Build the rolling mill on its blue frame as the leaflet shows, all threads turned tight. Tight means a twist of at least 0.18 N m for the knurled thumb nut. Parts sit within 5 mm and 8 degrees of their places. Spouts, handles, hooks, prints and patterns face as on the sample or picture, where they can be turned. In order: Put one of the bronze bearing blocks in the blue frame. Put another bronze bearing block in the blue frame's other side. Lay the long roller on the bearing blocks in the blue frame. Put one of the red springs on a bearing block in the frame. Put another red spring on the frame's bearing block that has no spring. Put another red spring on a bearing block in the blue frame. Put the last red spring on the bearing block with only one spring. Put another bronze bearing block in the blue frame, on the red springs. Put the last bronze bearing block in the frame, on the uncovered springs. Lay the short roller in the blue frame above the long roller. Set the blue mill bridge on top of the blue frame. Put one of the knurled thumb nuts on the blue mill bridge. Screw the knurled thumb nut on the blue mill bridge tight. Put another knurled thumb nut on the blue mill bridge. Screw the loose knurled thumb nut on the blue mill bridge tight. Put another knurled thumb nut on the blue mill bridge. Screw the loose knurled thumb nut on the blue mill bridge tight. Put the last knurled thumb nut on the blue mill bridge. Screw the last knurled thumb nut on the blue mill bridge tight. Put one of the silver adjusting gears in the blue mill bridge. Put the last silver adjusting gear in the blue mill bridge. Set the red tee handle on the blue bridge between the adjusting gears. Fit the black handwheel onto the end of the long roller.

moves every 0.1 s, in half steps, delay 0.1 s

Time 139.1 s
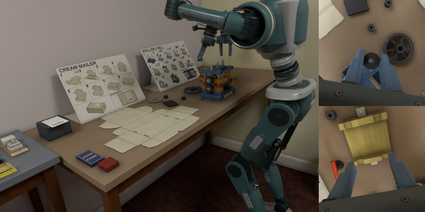C520 R605575672500600501573500432054e679511664 L552557585457590504507499600025e520492538

R500516502 L584496449500474500500
L567508460500480498500e535490543
L541520476498488498500
R498500500 L519526489
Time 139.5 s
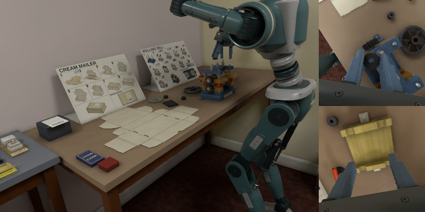C520 R606578673500600501573501432054e679511664 L567557576457590498491499600025e525489545

L506520497500498500500
hold
hold
hold
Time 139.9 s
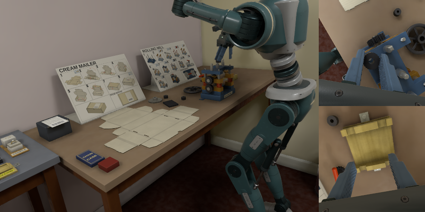C520 R605578673500600501573501432054e679511664 L570561575457590496489499599025e527491548

L502510502
L502524502500500498500
L502538502
L500542500
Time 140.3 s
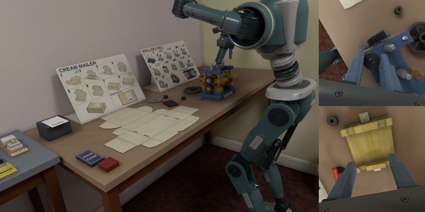C520 R605578673500600501573501432054e679511664 L570565575458591496489499599025e527494550

L500534500
L500522500
L500514500
L500510500
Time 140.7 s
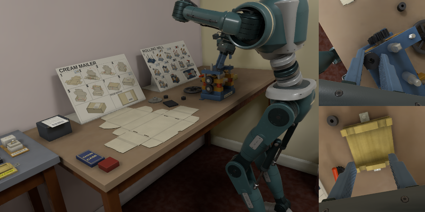C520 R605578673500600501573501432054e679511664 L570571575458591496489499599025e527497551

L502506500
hold
hold
L502500500
L502500500500500500510
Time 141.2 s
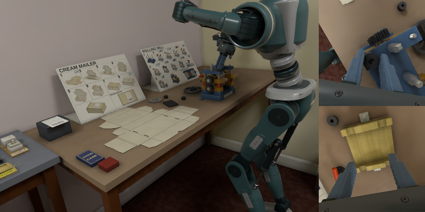C520 R605578673500600501573501432054e679511664 L570571575458591496489499599025e527497552

L502500500500500500509
hold
hold
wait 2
L504488501
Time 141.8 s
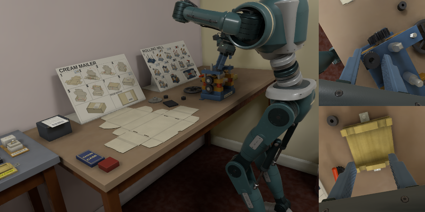C520 R605578673500600501573501432054e679511664 L570571575458591496489499599034e527497552

L512472502
L520454501500496500500
L524446500500490498507
L518460501503476495500
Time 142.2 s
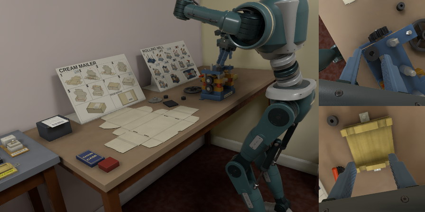C520 R605578673500600501573501432054e679511664 L573564575458591495487499599034e528494552

L508480499505458493500
R500500500 L499492496507438493500
L497498494511424490500
L497500494513420490500
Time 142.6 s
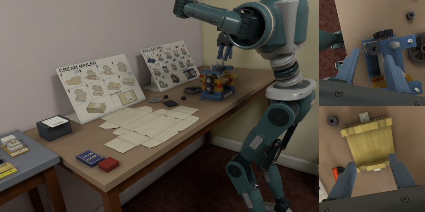C520 R605578673500600501573501432054e679511664 L575560575466593486453496588041e528492551

L497502496513420492500e477498469
L498502498513418494500
L498500500515416494500
L498500500516416496500
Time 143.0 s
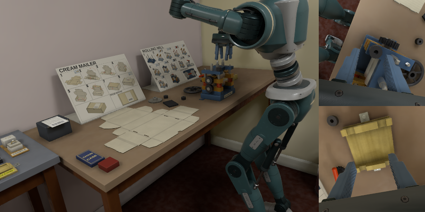C520 R605578673500600501573501432054e679511664 L574560574485597481408493538041e522492542

L496500501516418496500
L496500501516420498500
L494500501516418500500e488486461
L494500503514418502500
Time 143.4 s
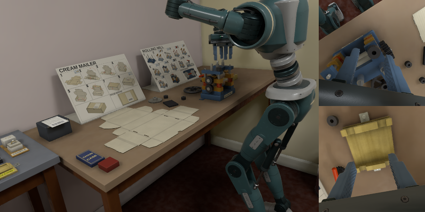C520 R605578673500600501573501432054e679511664 L573560574497599487402495478041e518491534

L495500505514420502500
L494500503514426502500
L492500501512436502500
L494500501508454503500
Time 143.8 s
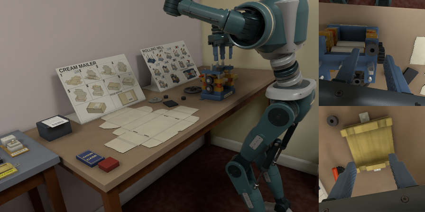C520 R605578673500600501573501432054e679511664 L572560575501600497424498435041e517489529

L496500503504470501500
L498500500502486502500
L500500500
hold
